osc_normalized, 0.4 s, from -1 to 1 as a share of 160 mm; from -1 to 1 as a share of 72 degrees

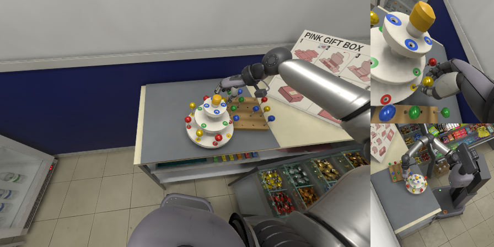R 503 -82 133, -8 2 -100, 33 94 0, 20, tips 12 24 104, 20 56 105, 5 56 105, -9 36 47. Base. Head 9 56. Camera 121 10 511, 55 9 -83, 16 -99 0

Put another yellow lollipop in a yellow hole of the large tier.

[-0.002, 0.000, -0.019, 0.000, 0.000, 0.000, 0.30, 0.002, -0.070, 0.009, 0.002, 0.053, 0.005, 0.000, 0.045, 0.006, 0.003, -0.006, 0.000, 0.000, 0.000, 0.000, 0.000, 0.000]
